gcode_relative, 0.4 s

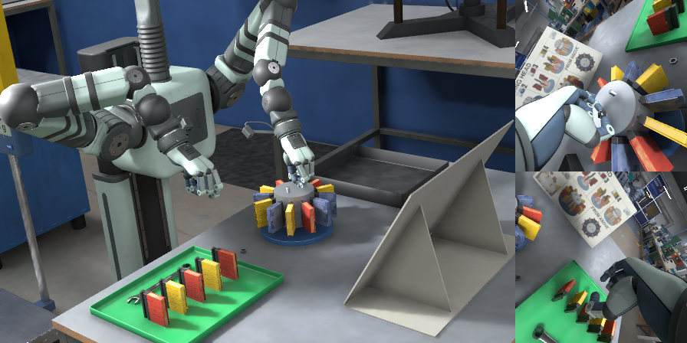R 428 -274 181, 2 1 -100, 100 -3 2, 13, tips 14 21 90, 14 58 91, 5 36 62, -8 34 55. L 457 6 104, 0 2 -100, -90 45 1, 5, tips 15 -28 90, 15 -53 92, 6 -37 54, -9 -36 49. Base. Camera 1416 -1276 784, -60 71 -37, 79 61 -9

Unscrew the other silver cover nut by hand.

T1 G91 G1 X0.1 Y0.4 Z0.1 A0.0 B0.0 C0.0 S13.6
T2 G91 G1 X1.2 Y1.3 Z0.2 A-0.5 B0.4 C-44.7 S11.8
T2 M100 (thumb) -0.1 4.8 0.1
T2 M100 (index) -0.7 -5.8 -0.6
